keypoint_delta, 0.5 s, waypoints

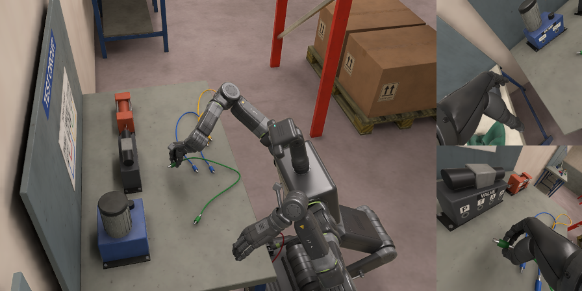R -170 1322 1343, -19 98 -10, -50 -1 87, 11, tips 15 31 124, 24 59 126, 6 57 125, -10 43 56, -22 42 51. L 125 1149 793, 0 100 0, 98 0 21, 96, tips 15 12 123, 21 -106 124, 4 -106 125, -13 -107 122, -28 -104 102. Base. Camera 2264, 1 67 74, 100 -1 0

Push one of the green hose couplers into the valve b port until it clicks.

R467504614485501519506501503t502516495i498491497m500494497r500500500l501500500 L500500501500499499500499499 B500500500
